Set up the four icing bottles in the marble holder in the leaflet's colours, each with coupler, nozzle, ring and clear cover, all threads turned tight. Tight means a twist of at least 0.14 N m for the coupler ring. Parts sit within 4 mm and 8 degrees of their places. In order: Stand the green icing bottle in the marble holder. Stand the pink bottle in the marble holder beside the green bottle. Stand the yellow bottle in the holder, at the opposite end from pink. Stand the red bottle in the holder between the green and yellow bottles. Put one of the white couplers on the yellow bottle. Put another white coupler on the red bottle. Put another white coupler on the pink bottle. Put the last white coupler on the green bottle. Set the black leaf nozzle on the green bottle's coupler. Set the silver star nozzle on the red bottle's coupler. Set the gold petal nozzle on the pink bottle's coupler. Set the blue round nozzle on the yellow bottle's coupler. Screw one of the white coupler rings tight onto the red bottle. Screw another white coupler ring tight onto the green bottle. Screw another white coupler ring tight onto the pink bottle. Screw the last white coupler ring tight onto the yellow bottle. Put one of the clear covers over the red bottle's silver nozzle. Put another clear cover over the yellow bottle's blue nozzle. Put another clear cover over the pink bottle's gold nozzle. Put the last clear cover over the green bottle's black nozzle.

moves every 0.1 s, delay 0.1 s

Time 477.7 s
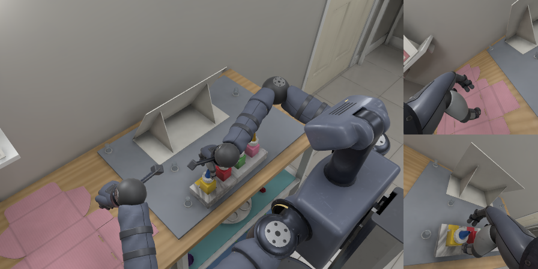C548 R508738429500600500464500593048t513515625i524578626m506578625r491540561l478539555e564684470 L443718378500600500576500436048t515485625i524422626m506422625r490459566l479461559e483695289

R478487521500481500500t501501500r500500502l501500502e514491513 L499499496
R467499530499481500500r500500502e512503514
R463507533499483500500r500500502l500500502e508514513 L499500501
R463512533500484501500r500500502l500500502e504520510
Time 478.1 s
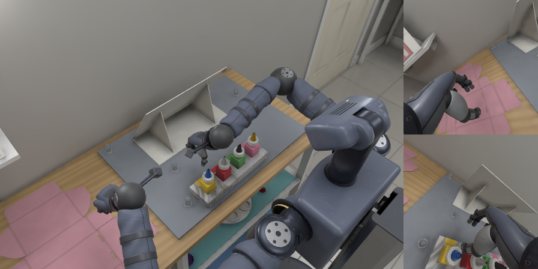C548 R494734441501600499438501578048t514515625i524578626m506578625r490540564l479539557e570679476 L443718376500600500577500437048t515485625i524422626m506422625r490459566l479461559e484696288

R464518531500483501500e503520508
R466523530500481501500l500500501
R472529526500480501500l500500501
R477535521501480501500
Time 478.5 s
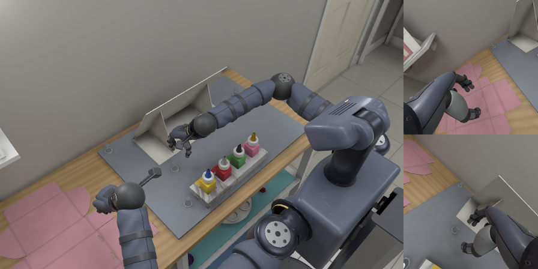C548 R480743453501600499419501558047t514516625i524578626m506578625r490540565l479539559e571689479 L442718376500600500577500437048t515485625i524422626m506422625r490459566l479461559e484696288

R485538514501481501500
R492536508500483501500
R497527503500488501500e505514504
R499517501500494501500
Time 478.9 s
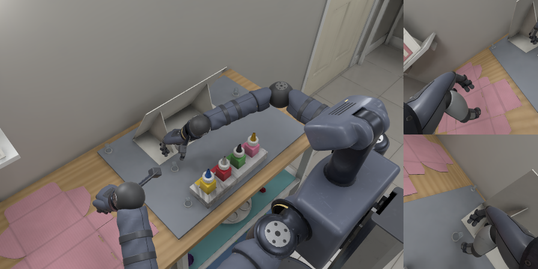C548 R475756457501600500407501538047t514516625i524578626m506578625r490540565l479539560e571697480 L442718376500600500577500437048t515485625i524422626m506422625r490459566l479461559e484696288

R500508500500497501500
hold
hold
hold
R500504500t501505500i500495500m500495500 Le498506502
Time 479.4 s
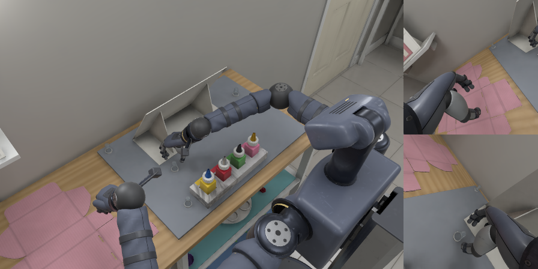C548 R475760457500600500406500534047t514516625i524578626m506578625r490540565l479539560e572699481 L442718376500600500577500437048t515485625i524422626m506422625r490459566l479461559e485695287

R500509500
R500515499t500505500i500495500m500495500
R500520499t500504499m500499499
R500522500t501512498i500494499m500495499r500501498l500500498
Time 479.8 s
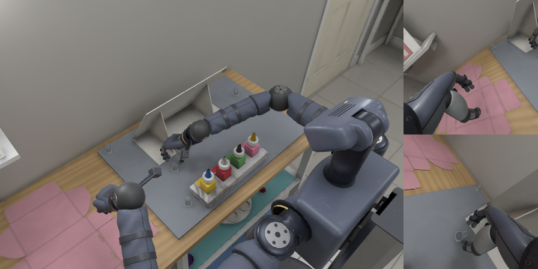C548 R475763457500600500406500534038t515520625i523573626m506573625r490540565l479539560e572702480 L442718376500600500577500437048t515485625i524422626m506422625r490459566l479461559e484697288

R500519500t500503499i500497499m500498500r499500500l501500500
R500514500t500497501i500501500m500500501r500500501l500500501
R501510500l500500501
R500505500r500500501
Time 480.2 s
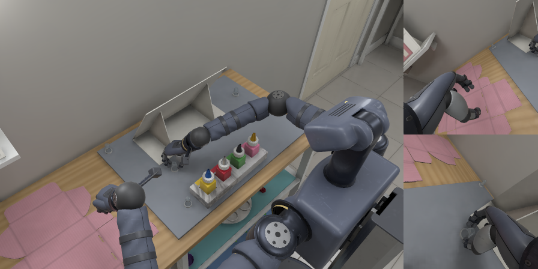C548 R475772457500600500406500534030t515525624i523569625m506571625r490540565l479539559e571707479 L442718376500600500577500437048t515485625i524422626m506422625r490459566l479461559e484697288

R500501500t500499500
hold
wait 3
Rt500505500i500495500m500495500
hold
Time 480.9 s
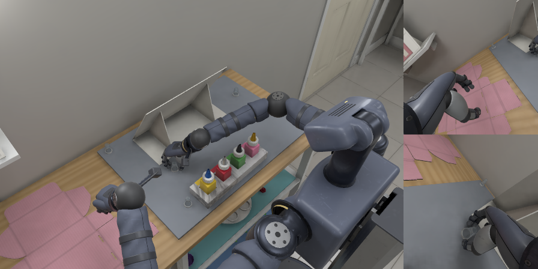C548 R475773457500600500406500534034t515522624i524571625m506572625r490540566l479539560e571708479 L442718376500600500577500437048t515485625i524422626m506422625r490459566l479461559e484697288

Rt500505500i500495500m500495500
Rt500505500i500495500m500495500
Rt500504500i500495500m500495500
Rt500502500i500495500m500495500
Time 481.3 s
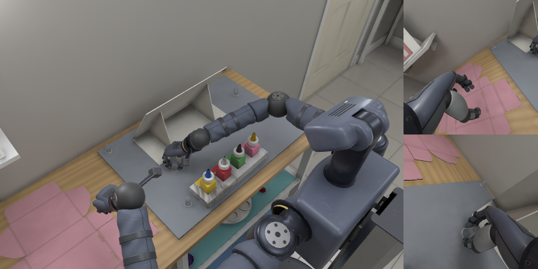C548 R475773457500600500406500534021t515528625i524564626m506565626r490540566l479539560e571708479 L442718376500600500577500437048t515485625i524422626m506422625r490459566l479461559e484697288

Rt500504499i500498499m500498499
Rt501511497i499496498m500496498r500500498l500500498
Rt501518495i499494498m500494497r500500497l501500497
Rt501518495i499492498m500493497r500500497
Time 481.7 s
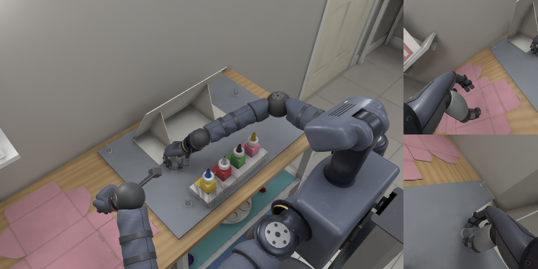C548 R475773457500600500406500534019t515529625i524563625m506563625r490540566l478539559e571708479 L442718376500600500577500437048t515485625i524422626m506422625r490459566l479461559e484697288

R500497500t501517495i499491498m499491497r500500497l501501497
R500491500m499491496r500500497
R502479500i498491497r500500497l500500498e500485503
R506467499r500500497l500500498
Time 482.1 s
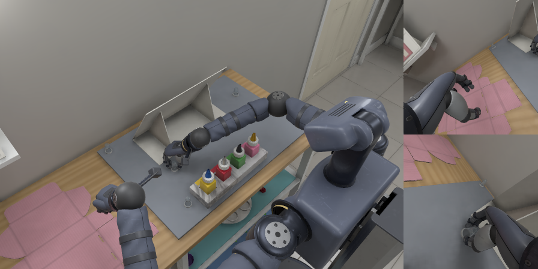C548 R475771457500600500406500534017t515531624i524563626m506563625r490540561l479540555e572707479 L442718376500600500577500437048t515485625i524422626m506422625r490459566l479461559e484697288

R514460497
R524458493m500492497r500501497l500501498
R533460491e521475516
R539465489499500499500e524475516 L501500500
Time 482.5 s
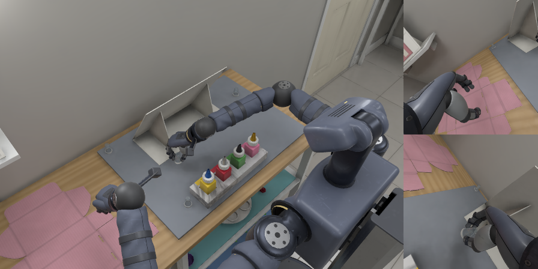C548 R482753455499600500406499534017t515531624i524562625m506563625r490541558l479540553e579694486 L442718376500600500577500437048t515485625i524422626m506422625r490459566l479461559e484697288

R542469487r500501499l500501499e524478514
R544472487e527481514
R545473487e527481512
R545474487r499501499
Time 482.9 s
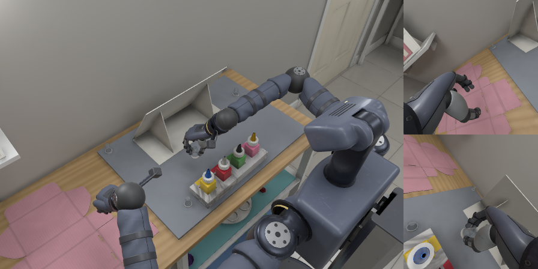C548 R498741450499600500406499534017t515531624i524562625m506563625r490541557l478541551e587687491 L442718376500600500577500437048t515485625i524422626m506422625r490459566l479461559e484697288

R544478487
R542483488
R533493490
R519503494
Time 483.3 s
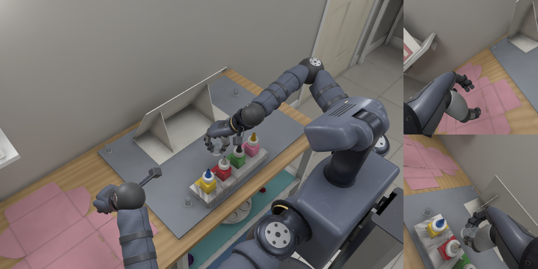C548 R518731445499600500406499534017t515531624i524562625m506563625r490542556l478542551e598681495 L443718376500600500577500437048t515485625i524422626m506422625r490459566l479461559e484697288

R508507497
hold
R501501500
hold
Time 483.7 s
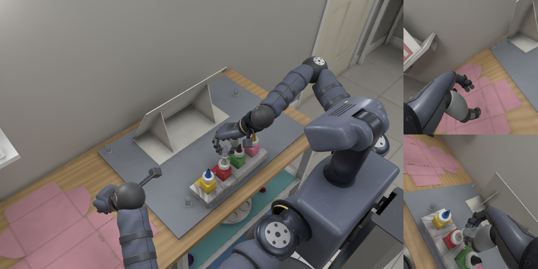C548 R523732444500600500406500534017t515531624i524562625m506563625r490542556l478542551e601682496 L442718376500600500577500437048t515485625i524422626m506422625r490459566l479461559e484697288

hold
R500505500501500500500
R500511500502500501500
R500515500502500501500e497505500
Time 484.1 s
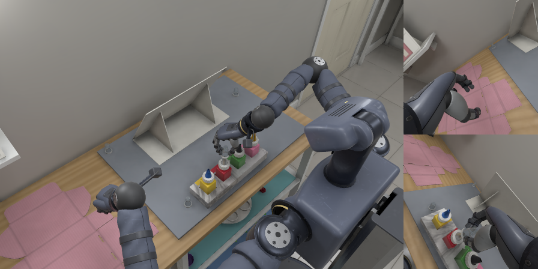C548 R523733444500600500406500534017t515531624i524562625m506563625r490542556l478542551e601682496 L443718376500600500577500437048t515485625i524422626m506422625r490459566l479461559e484697288

R500516500502500501500e497505500
R501516500e497508500
R501514499e498509501
R500512500e499507501
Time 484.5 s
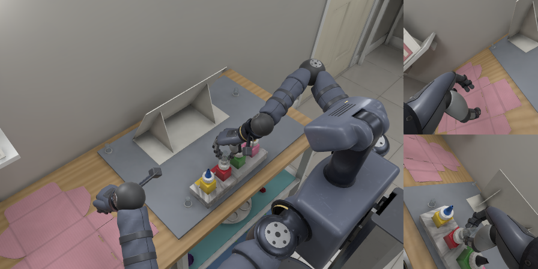C548 R523741444499600503406498534017t515531624i524562625m506563625r490542556l478542551e599686496 L442718376500600500577500437048t515485625i524422626m506422625r490459566l479461559e484696288

R500510500e499504500
Re499504500
hold
R500501500
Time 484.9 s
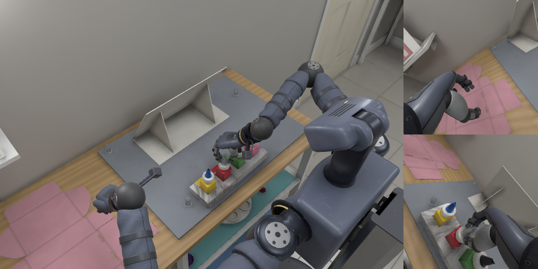C548 R523744444499600503406498534017t515530624i524563625m506563625r490542556l478542551e599687497 L443718376500600500577500437048t515485625i524422626m506422625r490459566l479461559e484697288

hold
Rt501513496i499493498m500494497r500501500
Rt500504499i500498499m500498499r500501500
R500501500500501500500t500499500i500501500m500501500r500499500
Rt500498500i500502500m500502500r500499500
R500500500500500500500t500497500i500503500m500503500
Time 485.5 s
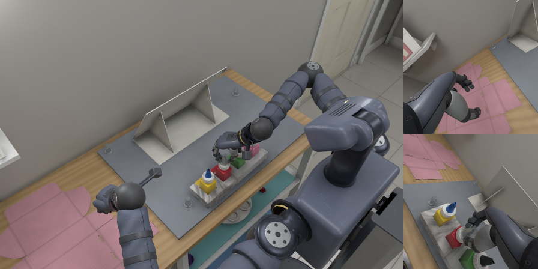C548 R523744444498600503406498535019t515529624i524564625m506564625r490542556l478542551e599687497 L443718376500600500577500437048t515485625i524422626m506422625r490459566l479461559e484696288

R500495500t500496500i500504500m500504500
R500488501t500492500i500508500m500509500r500500503l500499501
R500476501t500494500m500507500r500499504l501498505
R498468498r500499507e502478497
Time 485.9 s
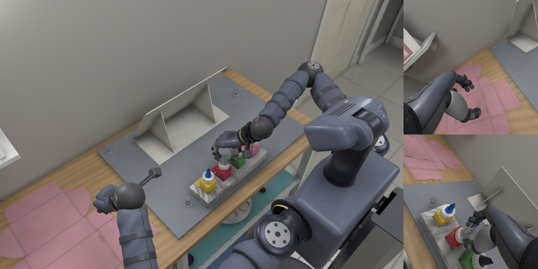C548 R523742444499600503406498535030t515524625i524569625m506569625r490542557l478541552e599686497 L442718376500600500577500437048t515485625i524422626m506422625r490459566l479461559e484696288

R486472488l500499503
R472480477499499500500r500500504l500500502
R463491472l500500502
R461501470499500499500r500500502e457497475
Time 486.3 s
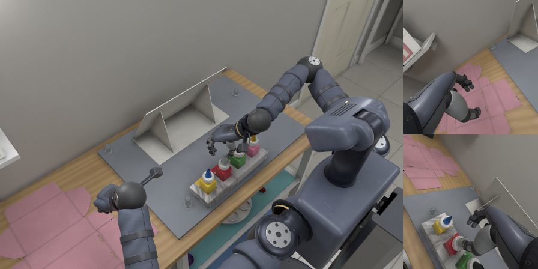C548 R517730439498600502406498534038t514520624i524573625m506573625r490541564l478539557e593679492 L443717376500600500577500437048t515485625i524422626m506422625r490459566l479461559e484697288

R462508470l500500502e458502473
R463512471e461506472
R467520474l501500501e466511474
R472528478e471524478
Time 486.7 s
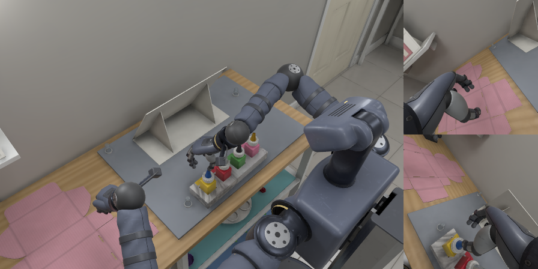C548 R500732425500600501406500534038t514520624i524573625m506573625r490541566l478539559e574679480 L442718376500600500577500437048t515485625i524422626m506422625r490459566l479461559e484697288

R479536484499500500500e478539485
R486540490e485548490
R492540495e493546494
R497536497e498543496
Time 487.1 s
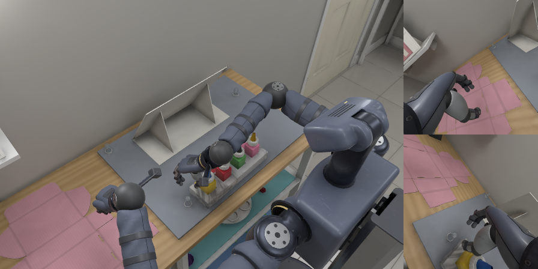C548 R490747417501600500406501534038t514520624i524573625m506573625r490541566l479539559e564694473 L442718376500600500577500437048t515485625i524422626m506422625r490459566l479461559e484697288

R500526499
R501516500
R500508500
hold
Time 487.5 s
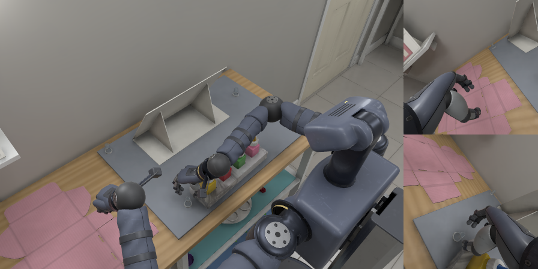C548 R490759417500600500406500534038t514520624i524573625m506573625r490541566l479539559e564707472 L442718376500600500577500437048t515485625i524422626m506422625r490459566l479461559e484697288

R501500500
hold
Rt501501500
R500504500t501506499i499497499m500497499r500500499
R500509500t500501500i500499500m501500500r500499500e502515499
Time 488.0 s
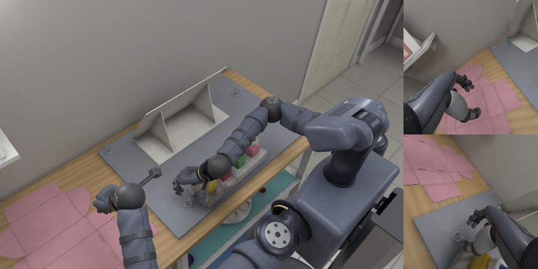C548 R490760417500600500406500534037t515521624i524573625m506573625r490541566l479539559e564707472 L442718376500600500577500437048t515485625i524422626m506422625r490459566l479461559e484697288

R500515500t500506499i500497500m500497499r500500499l500500499e503523498
R500520501t500499500i500500501m500500501r500500501l500499500e504520499
R501521501l500500501e504522497
R501518500i500501500l500500501e505525496
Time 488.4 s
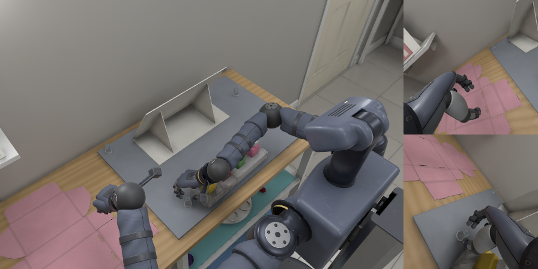C548 R490766417500600500406500534031t515525624i524571625m506571625r490540565l479539559e565714471 L442718376500600500577500437048t515485625i524422626m506422625r490459566l479461559e484697288

R500514500
R500510500
R500506500
hold
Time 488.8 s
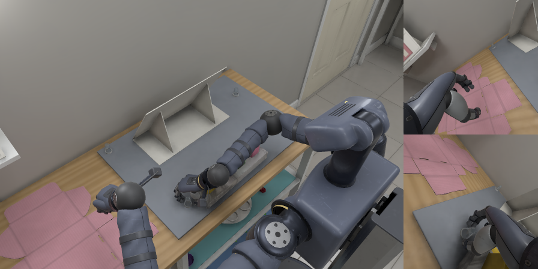C548 R490772417500600500406500534034t515523624i524571625m506572626r490540566l479539560e567722470 L442718376500600500577500437048t515485625i524422626m506422625r490459566l479461559e484697288

hold
hold
Rt500504500i500495500m500494499
hold
Ri500495500m500494500
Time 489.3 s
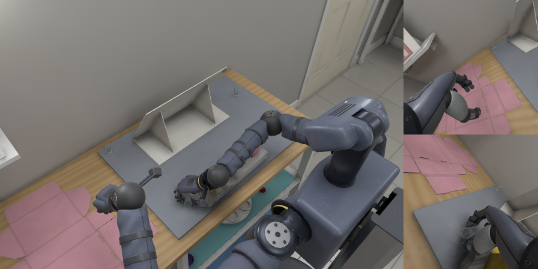C548 R490773417500600500406500534029t515525624i524569625m506569625r490540566l479539560e567722470 L442718376500600500577500437048t515485625i524422626m506422625r490459566l479461559e484697288

Rt500503500i500495500m500495500
Rt500503500i500495500m500495500
Rt500503500i500495500m500495500
Rt500498500i500494500m500500499
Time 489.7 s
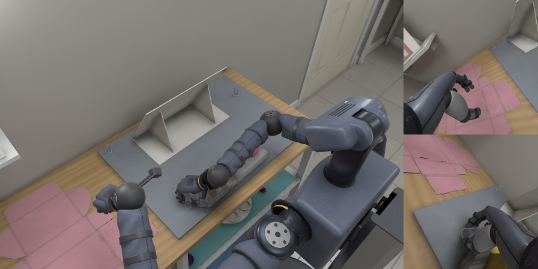C548 R490773417500600500406500534021t515527624i524563626m506563626r490540566l479539560e567722470 L442718376500600500577500437048t515485625i524422626m506422625r490459566l479461559e484697288

Rt500504499i500498499m500498499r500500499
Rt501511497i499497498m500496498r500500497l500500498
Rt501515496i499497498m500494498l501500497
R501496500t501510498m500496499r500500497
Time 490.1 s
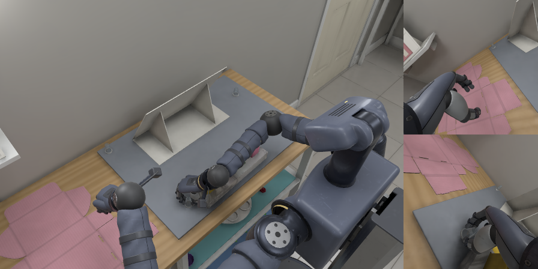C548 R490773417500600500406500534018t515528624i524562625m506562625r490540565l478539559e567722470 L442718376500600500577500437048t515485625i524422626m506422625r490459566l479461559e484697288

R501490500t501510498i499495499m500495498r500500497l501501497
R500480500t501510498m500494498r500500497
R500468500499499500500t501512497i499493498m500493497r500500497l500500498
R500457500499497500500r500500497l500500498
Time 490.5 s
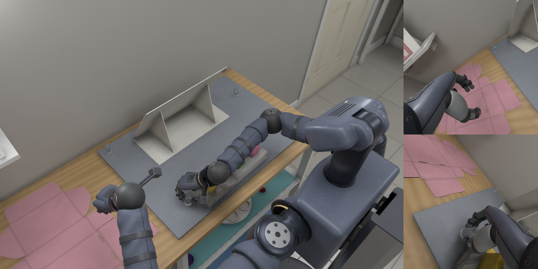C548 R490766417500600500406500534018t516529624i524562625m507562625r490540561l479540555e566720470 L442718376500600500577500437048t515485625i524422626m506422625r490459566l479461559e484697288

R501450501500497500500l500500498e496463507
R504448502500497499500t501513496r500501497l500501498e498445510
R507448505500497499500m499493497l500501498e503443511
R515453509500497500500t501514496i499493498m499492497e513447514
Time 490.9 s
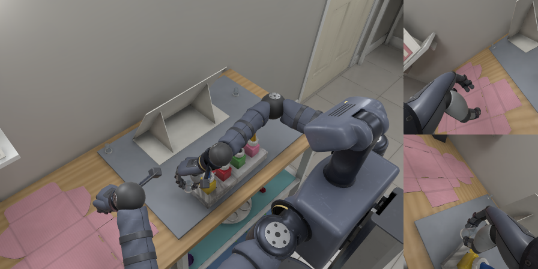C548 R491745418500600500404500530017t516529624i524561625m507562625r490541558l479540553e565704473 L442718376500600500577500437048t515485625i524422626m506422625r490459566l479461559e484697288

R525460516500496500500r500501499l500501499e523463521
R532473521500496500500t501515496i498492498e530483526
R535487523499497500500t501516496m500492497r499502499e533493526
R529500519499497499500e528501521
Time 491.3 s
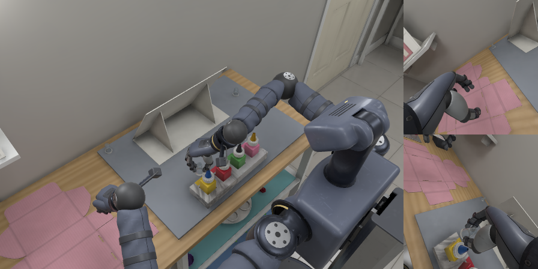C548 R502730425499600500403499524017t515529624i524561625m506561625r490542556l478542551e574688482 L442718376500600500577500437048t515485625i524422626m506422625r490459566l479461559e484696288

R516507510t501516495
R505508503500499499500i499492497
R501505501
hold
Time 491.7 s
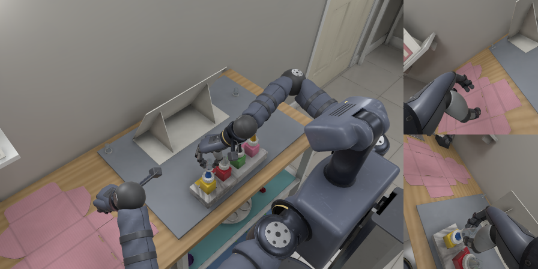C548 R508732429500600499402500522017t515529624i524561625m506561625r490543556l478542551e582689488 L442718376500600500577500437048t515485625i524422626m506422625r490459566l479461559e484697288

hold
hold
hold
hold
R499500500
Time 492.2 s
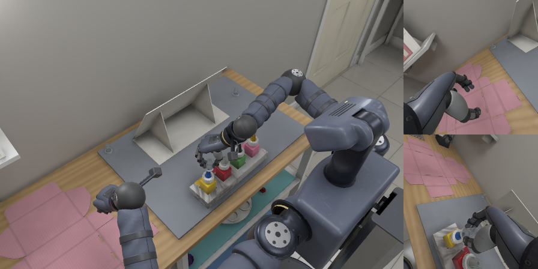C548 R508732429501600499402501522017t515529624i524561625m506561625r490543556l478542551e582689488 L443718376500600500577500437048t515485625i524422626m506422625r490459566l479461559e484697288

R499500500
hold
hold
R500505500502500501500
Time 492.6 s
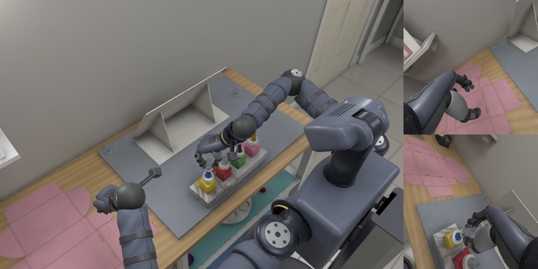C548 R508732429501600499402501522017t515529624i524561625m506561625r490543556l478542551e582690488 L442718376500600500577500437048t515485625i524422626m506422625r490459566l479461559e484697288

R500510500503500501500
R500514500503500501500
R500516500
R500516500
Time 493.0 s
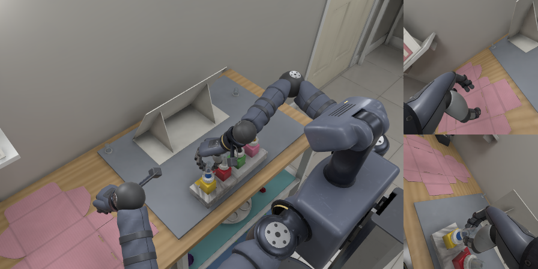C548 R508737429499600503402498522017t515529624i524561625m506561625r490543556l478542551e581691488 L442718376500600500577500437048t515485625i524422626m506422625r490459566l479461559e484697288

R500515500
R500512500
R501509500501499500500
R501505500
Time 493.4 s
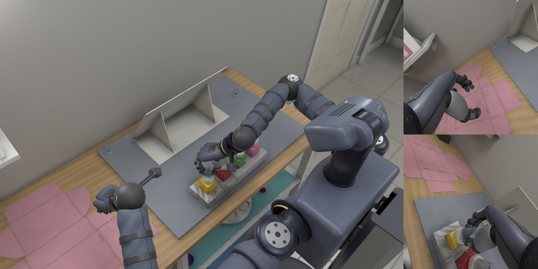C548 R508743429499600503402498522017t515529624i524561625m506561625r490543556l478542551e581695488 L442718376500600500577500437048t515485625i524422626m506422625r490459566l479461559e484697288

R500501500500500500500
hold
Rt502516496m499491496
Rt502512497i499494498m499493497
Rt500504499i500498499m500498499
R500501500500501500500t500499500i500501500m501501500
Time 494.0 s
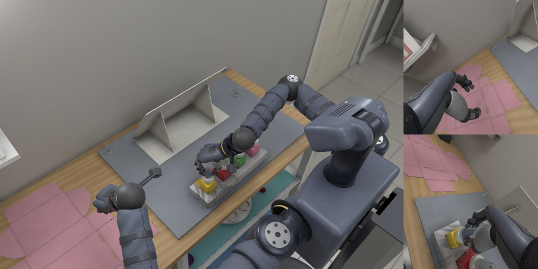C548 R508744429499600504402499521018t515528624i524561625m506561625r490543556l478542551e581696488 L443718376500600500577500437048t515485625i524422626m506422625r490459566l479461559e484697288

Rt500498500i500502500m501502500
R500499500500500500500t500497500i500503500m500503500
R500494500500499500500t500496500i500504500m500504500
R501485501t500492500i500510500m500510500r500498504l501498502
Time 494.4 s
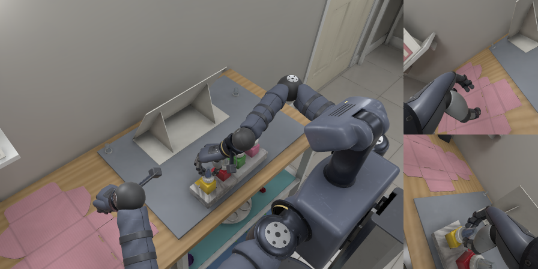C548 R508743429499600504402499522023t515526624i525564625m506564625r490543556l478542551e581696488 L442718376500600500577500437048t515485625i524422626m506422625r490459566l479461559e484697288

R504474505t500495500i499509500r500499504l501498503
R507467511499500500500r500498507l500498506e513481507
R514472527498500500500e530484516
R520483542497501499500r500499505l500500503e543495522
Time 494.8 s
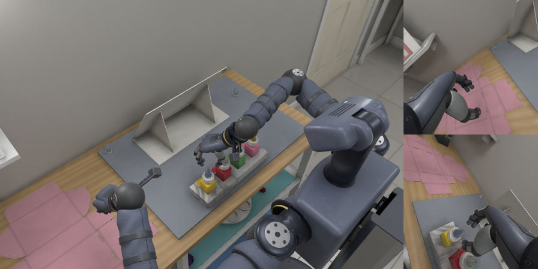C548 R510732433499600503402498521038t515520624i524573625m507574625r490540562l478539556e584690489 L442718376500600500577500437048t515485625i524422626m506422625r490459566l479461559e484696288

R520499550497506499500r500500502l501500502
R515512551499512500500r500500502
R510525547500514500500l501500501
R506531544500514500500l500500501
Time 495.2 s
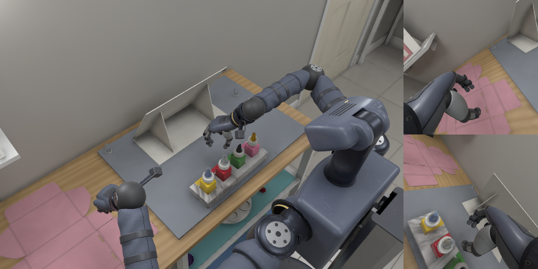C548 R517733454500600500406500533039t515520624i524574625m507574625r490540566l479539559e601691498 L443718376500600500577500437048t515485625i524422626m506422625r490459566l479461559e484697288

R505532544500515500500
R507529546500515500500
R510524549501513500500e522508504
R512519551501510500500
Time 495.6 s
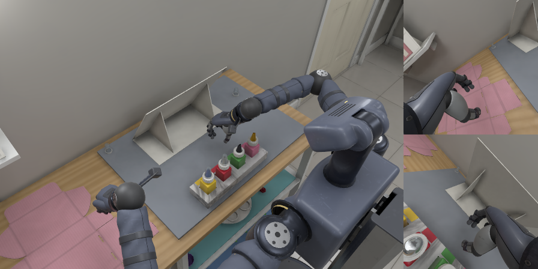C548 R520747474500600499415500553039t515520624i524574625m507574625r490540566l478539560e611699501 L442718376500600500577500437048t515485625i524422626m506422625r490459566l479461559e484697288

R513513552500507500500
R515510552500506500500
R516505552500505500500
R517502552500504500500e522499500
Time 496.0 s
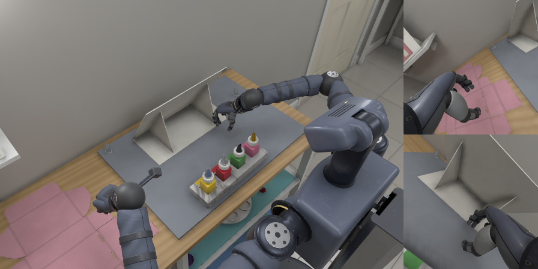C548 R526752500500600499422501562039t515520624i524574625m507574625r490540566l478539560e625702502 L443718376500600500577500437048t515485625i524422626m506422625r490459566l479461559e484697288

R517499552501504500500e521496500 Le500498500
R518498552501504500500e517496500
R518497552500504500500e515499499 Le499502501
R518495553500505501500e512500499
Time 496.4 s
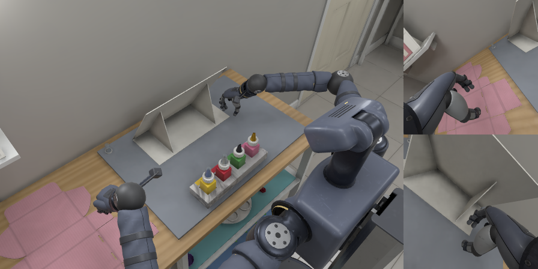C548 R533752521500600500425500566039t515520624i524574625m507574625r490540566l478539560e631701502 L443718376500600500577500437048t515485625i524422626m506422625r490459566l479461559e484697288

R519497552500505500500e508499499
R519498552500504500500e503498500
R517496552501504500500
R516498552501504500500
